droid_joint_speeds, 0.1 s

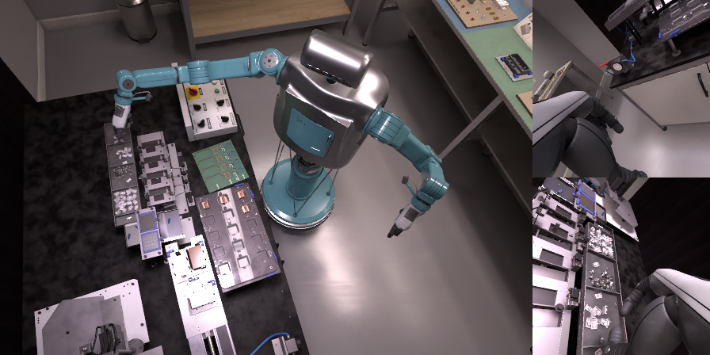R joints 58 56 -12 46 66 -74 -48, 546 -623 392, 3 -10 -99, 97 26 0, 8, tips 18 30 107, 18 63 108, 6 44 74. L joints -28 36 67 139 71 -93 -2, 264 465 413, 0 0 -100, -100 -1 0, 39, tips 15 -10 124, 15 -84 125, 6 -44 74. Torso joints 309. Base. Camera 920 255 1634, -39 -21 -89, -58 82 6

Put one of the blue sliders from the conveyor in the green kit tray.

[0.03, -0.01, 0.00, -0.05, 0.00, 0.00, -0.04, 0.91, 0.000, 0.000, 0.000, 0.000, 0.000, 0.000, 0.000, 0.000, 0.000, 0.00, 0.00, 0.00, 0.03, 0.00, -0.01, 0.02, 0.59, 0.000, 0.000, 0.000, 0.000, 0.000, 0.000, 0.000, 0.000, 0.000, 0.000, 0.136, 0.031, 0.31]
